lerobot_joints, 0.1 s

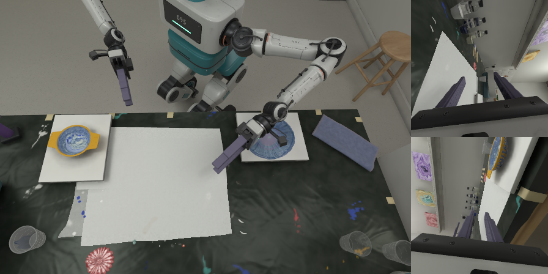R joints 114 33 -121 117 -26 -23 42, 517 86 102, 52 84 -16, -8 -14 -99, 30. L joints 56 117 -63 121 52 -1 -41, 499 488 138, 98 -9 -19, 19 -2 98, 85. Torso joints 98. Camera 717 562 809, -36 -23 -90, -66 75 7
{"right_j1.pos": 113.9, "right_j2.pos": 32.7, "right_j3.pos": -120.9, "right_j4.pos": 117.3, "right_j5.pos": -25.8, "right_j6.pos": -23.3, "right_j7.pos": 42.0, "right_grip.pos": 23, "left_j1.pos": 56.4, "left_j2.pos": 117.0, "left_j3.pos": -62.9, "left_j4.pos": 120.8, "left_j5.pos": 52.3, "left_j6.pos": -1.3, "left_j7.pos": -41.2, "left_grip.pos": 67, "t1.pos": 97.9}

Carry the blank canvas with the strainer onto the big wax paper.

{"right_j1.pos": 112.1, "right_j2.pos": 38.4, "right_j3.pos": -120.6, "right_j4.pos": 116.3, "right_j5.pos": -31.8, "right_j6.pos": -19.5, "right_j7.pos": 44.9, "right_grip.pos": 23, "left_j1.pos": 74.0, "left_j2.pos": 107.4, "left_j3.pos": -74.3, "left_j4.pos": 122.7, "left_j5.pos": 34.0, "left_j6.pos": -14.2, "left_j7.pos": -28.5, "left_grip.pos": 67, "t1.pos": 97.9}
